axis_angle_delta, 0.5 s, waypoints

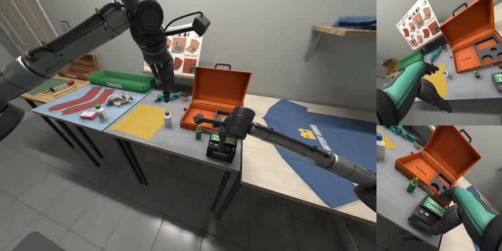R 515 -146 902, 9 -2 -100, 96 -27 9, 90, tips 15 -6 124, 21 99 125, 4 100 125, -12 100 122, -28 100 105. L 554 54 1096, 0 0 -100, -100 0 0, 96, tips 15 12 123, 21 -106 124, 4 -106 125, -13 -107 122, -28 -104 102. Base. Head -1 32. Camera 168 -2 1278, 75 -2 -66, -2 -100 0

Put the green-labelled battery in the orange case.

right position: 0.0 -0.3 -4.2; rotation: 0.12 0.05 -0.99 4.0; gripper: 8.4; thumb: -0.1 0.3 0.0; index: 0.0 -0.3 0.0; middle: 0.0 -0.4 0.0; ring: 0.0 -0.3 0.0; little: 0.1 -0.3 0.1
left position: 0.0 0.0 0.0
